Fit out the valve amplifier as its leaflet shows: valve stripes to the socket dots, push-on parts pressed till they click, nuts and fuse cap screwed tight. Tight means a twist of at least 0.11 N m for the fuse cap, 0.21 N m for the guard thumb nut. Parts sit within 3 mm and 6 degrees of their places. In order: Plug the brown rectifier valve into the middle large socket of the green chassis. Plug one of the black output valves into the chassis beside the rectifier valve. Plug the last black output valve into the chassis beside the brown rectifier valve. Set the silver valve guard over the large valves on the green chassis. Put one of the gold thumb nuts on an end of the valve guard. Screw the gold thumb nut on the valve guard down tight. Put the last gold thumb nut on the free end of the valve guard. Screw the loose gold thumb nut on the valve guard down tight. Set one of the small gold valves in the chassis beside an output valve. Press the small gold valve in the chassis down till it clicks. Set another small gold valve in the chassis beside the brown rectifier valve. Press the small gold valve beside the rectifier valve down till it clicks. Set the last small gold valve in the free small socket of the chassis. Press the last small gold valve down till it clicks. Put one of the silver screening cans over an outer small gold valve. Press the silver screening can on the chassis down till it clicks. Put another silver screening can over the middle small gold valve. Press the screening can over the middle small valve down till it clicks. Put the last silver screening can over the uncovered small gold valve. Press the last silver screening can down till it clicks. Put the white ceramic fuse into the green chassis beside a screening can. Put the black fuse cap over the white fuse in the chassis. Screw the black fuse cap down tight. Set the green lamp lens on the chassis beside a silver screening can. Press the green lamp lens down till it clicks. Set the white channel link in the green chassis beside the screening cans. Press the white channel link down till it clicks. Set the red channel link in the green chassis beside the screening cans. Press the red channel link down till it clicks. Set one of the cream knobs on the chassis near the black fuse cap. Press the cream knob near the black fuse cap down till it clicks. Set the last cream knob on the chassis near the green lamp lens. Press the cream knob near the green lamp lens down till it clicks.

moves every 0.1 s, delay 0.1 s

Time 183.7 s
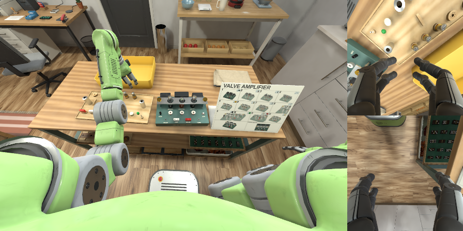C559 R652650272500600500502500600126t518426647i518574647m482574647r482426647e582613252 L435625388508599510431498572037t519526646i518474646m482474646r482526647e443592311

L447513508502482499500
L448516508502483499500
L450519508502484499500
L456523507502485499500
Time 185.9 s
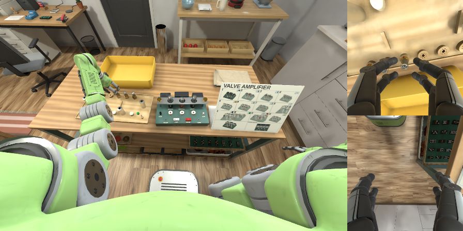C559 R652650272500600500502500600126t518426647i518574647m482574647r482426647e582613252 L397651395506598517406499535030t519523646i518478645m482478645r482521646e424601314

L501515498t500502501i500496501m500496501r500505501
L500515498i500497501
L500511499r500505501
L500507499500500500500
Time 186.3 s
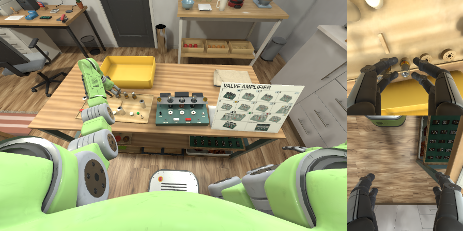C559 R652650272500600500502500600126t518426647i518574647m482574647r482426647e582613252 L398657394505598516406499534032t519524646i518476646m482476646r482524646e425603314

L500503499
hold
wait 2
Lt500495500i500505500m500504500r500495500
hold
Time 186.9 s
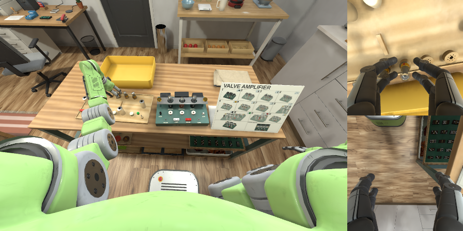C559 R652650272500600500502500600126t518426647i518574647m482574647r482426647e582613252 L398659394506599516406500534033t519525647i518475647m482475646r482525647e425604314

Lt500495500i500505500r500495500
Lt500496500i500505500m500504500r500495500
Lt500497500m500504500
Lm500504500
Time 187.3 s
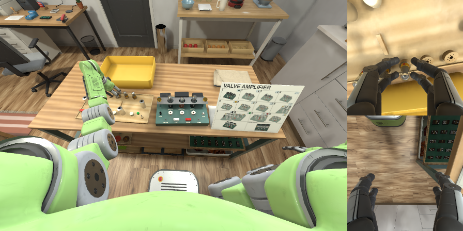C559 R652650272500600500502500600126t518426647i518574647m482574647r482426647e582613252 L398659394506599516406500534022t519519646i518481647m482479646r482520647e425604313

Lt500496499i500506498m500505499r500494498
Lt500492497i500512495m500511496r500487495
Lt500500501i500499500m500502500r500498500
Lt500503501
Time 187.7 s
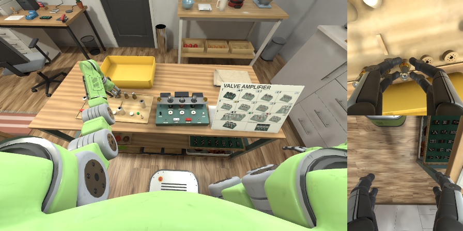C559 R652650272500600500502500600126t518426647i518574647m482574647r482426647e582613252 L398659394506599516406500534011t519514645i518487645m482482646r482517646e425604314

L500498499i500493503m500502501
L500496499m500503500
L500492499
L500486499m500504499r500497499
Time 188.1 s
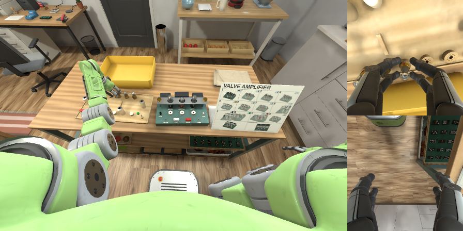C559 R652650272500600500502500600126t518426647i518574647m482574647r482426647e582613252 L398658394505599516406500534017t519517647i518483646m482481647r482518647e425603314

L500481499
L500476499m500504499
L500472499
L500468499r500496498
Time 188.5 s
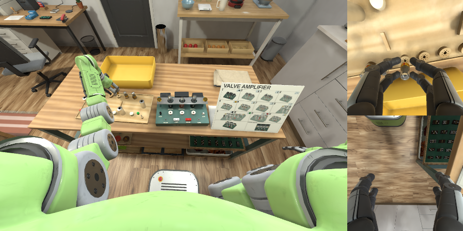C559 R652650272500600500502500600126t518426647i518574647m482574647r482426647e582613252 L398650394505598517406499534018t519517647i518483647m482482647r482518647e424601314

L500474498m500504498
L500487499m500505498
L500497499r500496499
Lr500495499
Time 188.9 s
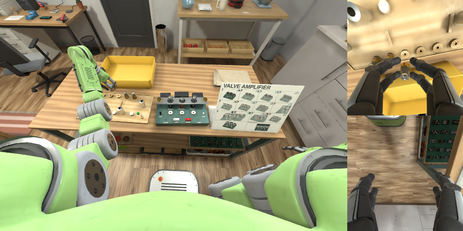C559 R652650272500600500502500600126t518426647i518574647m482574647r482426647e582613252 L397641394505598517406499534018t519517647i518483647m482482647r482518647e424597315

hold
hold
Lr500494498 B498504500
B492515500
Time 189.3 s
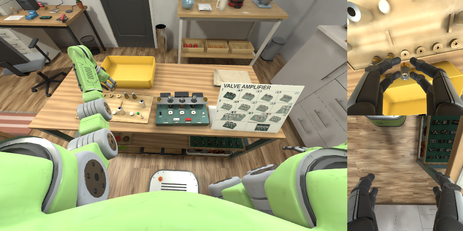C559 R652650272500600500502500600126t518426647i518574647m482574647r482426647e582613252 L398641394506599516406500534018t519517647i518483647m482483647r482518647e424597315

Lm500505498 B484529500
Lr500494498 B477540500
Lm500506498 B473546500
Lr500493498 B474546500
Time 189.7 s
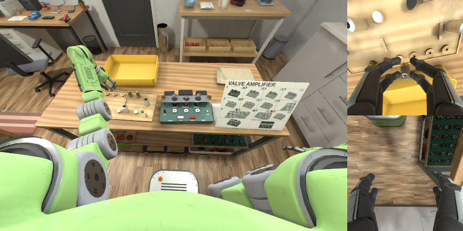C559 R650651271500600500502500600126t518426647i518574647m482574647r482426647e579613251 L396640394505599516406499534018t519517647i518483647m482482647r482518647e421597314

B477541501
B483530500
B491516500
Lr500493498
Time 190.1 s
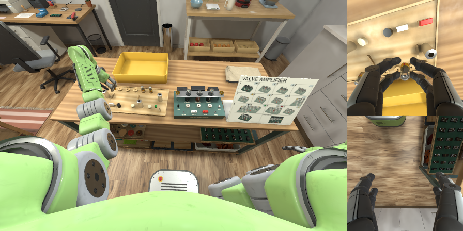C559 R653649273501600500503500600126t518426647i518574647m482574647r482426647e585613254 L399641395506598516406500534018t519517647i518483647m482482647r482518647e426597317

Lm500507498
hold
Lr500492498
hold
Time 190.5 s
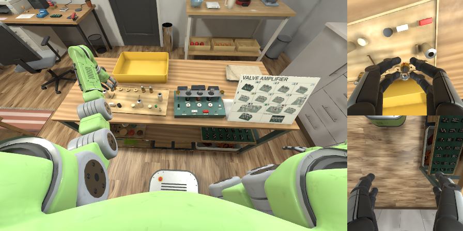C559 R652651272500600500502500600126t518426647i518574647m482574647r482426647e581613252 L397641394505599516406499534018t519517647i518483647m482482647r482518647e423597315

hold
hold
Lm500508498
hold
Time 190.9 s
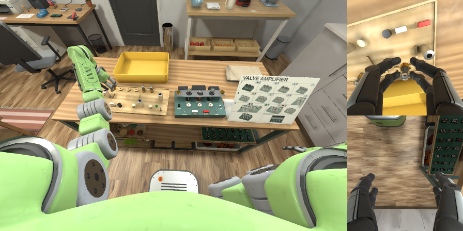C559 R652650272500600500502500600126t518426647i518574647m482574647r482426647e583613252 L398641395506598516406500534018t519517647i518483647m482482647r482517647e424597316

Lr500492497
hold
L500498498
L508488497m500509498
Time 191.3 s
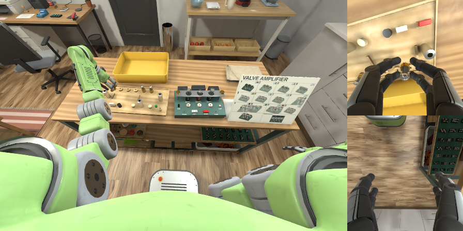C559 R652650272500600500502500600126t518426647i518574647m482574647r482426647e582613252 L398641394505599516406500534018t519517647i518483647m482482647r482517647e424597315

L518474495
L532470492m500509497r500492497
L543474489500499500500
L549481488
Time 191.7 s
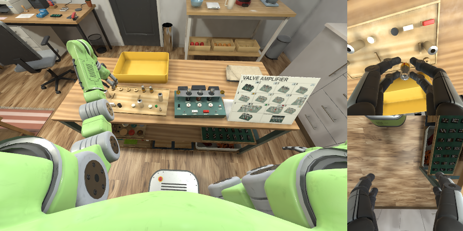C559 R652650272500600500502500600126t518426647i518574647m482574647r482426647e582613252 L405632393505598517406499534018t519517647i518483647m482482647r482517647e428597314

L551485488
L551489488499499499500r500491497
L551492487
L552494487m500509496
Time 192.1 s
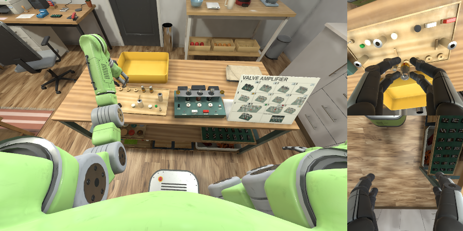C559 R652650272500600500502500600126t518426647i518574647m482574647r482426647e582613252 L426626388505598517405499532018t519517647i518483647m482483647r482517647e438600310

L552494487499499500500
L552496487
L552497487
L552499487499500499500
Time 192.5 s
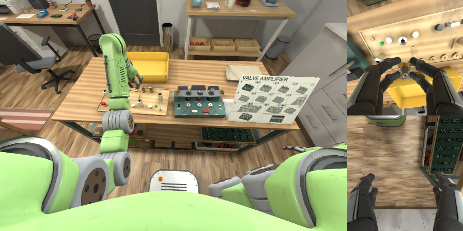C559 R652650272500600500502500600126t518426647i518574647m482574647r482426647e582613252 L448623382504598517405498531018t519517647i518483647m482483646r482517647e449601305

L551500487499499499500r500490497
L551500487
L551501488500499499500
L550503488
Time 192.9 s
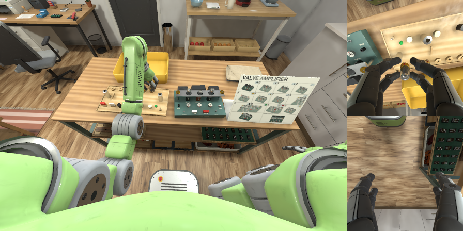C559 R652650272500600500502500600126t518426647i518574647m482574647r482426647e582613252 L471623376504599517405499530018t519517647i518483647m482483646r482517647e459601301

L550503487m500510497
L550505487500499499500r500490496
L550506487
L549509488
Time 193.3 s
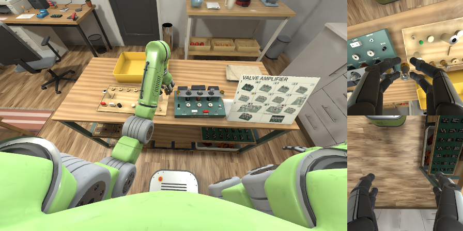C559 R652650272500600500502500600126t518426647i518574647m482574647r482426647e582613252 L493625371504598517404499529018t519517647i518483647m482483646r482517647e469603298

L549511488500499500500
L547515488
L545518488
L535523490r500490497
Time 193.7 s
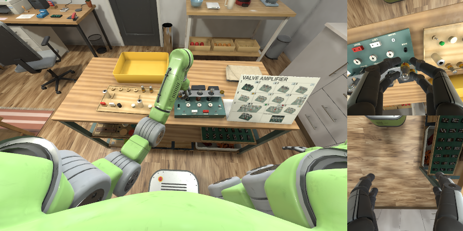C559 R652650272500600500502500600126t518426647i518574647m482574647r482426647e581613252 L515630366503599517404498527018t519517647i518483647m482483647r482517646e480607297

L524527493
L512520495
L503507498m500511497
hold
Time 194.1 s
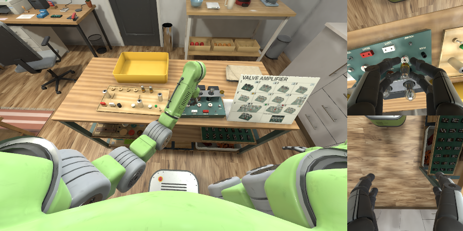C559 R651650272500600500502500600126t518426647i518574647m482574647r482426647e581613252 L526641363503599517404498527018t519517647i518483647m482483647r482517647e485614296

L498499499500499499500
Lr500489496
hold
hold
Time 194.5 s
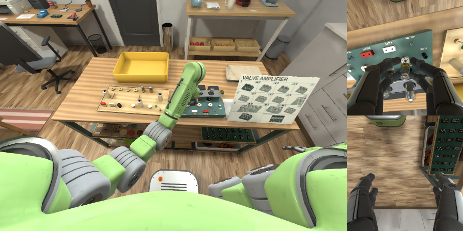C559 R652650272500600500502500600126t518426647i518574647m482574647r482426647e581613252 L527641363504599517404499526018t519517647i518483647m482483647r482517647e485614296

Lm500511496
L498499499
L497499499
hold
Lr500488496
hold
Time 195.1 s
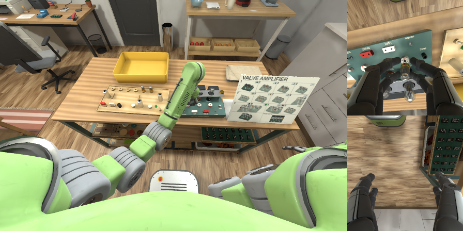C559 R652650272500600500502500600126t518426647i518574647m482574647r482426647e581613252 L526641363504599517404500526018t519517647i518483647m482483647r482517647e484614296

hold
L500505500500498499500
L500511501500497498500
L500511501
L500507500501499499500
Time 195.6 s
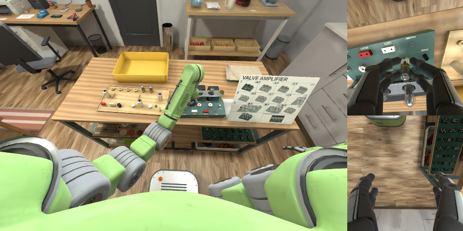C559 R652650273500600500502500600126t518426647i518574647m482574647r482426647e581613252 L527644363505599516403501524018t519517647i518483647m482483647r482517647e484616296

L499505499m500511495
L498505498
L499505498500500500500
L499504499
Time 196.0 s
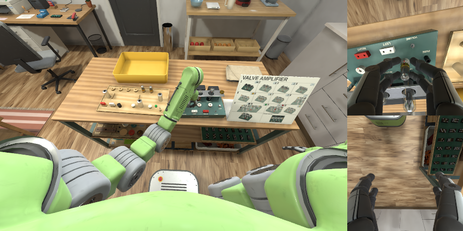C559 R652650272500600500502500600126t518426647i518574647m482574647r482426647e581613252 L527647363505598517403501523018t519517647i518483647m482483646r482517647e484618295

Lm500511496r500487496
L499500499
hold
Lr500487495
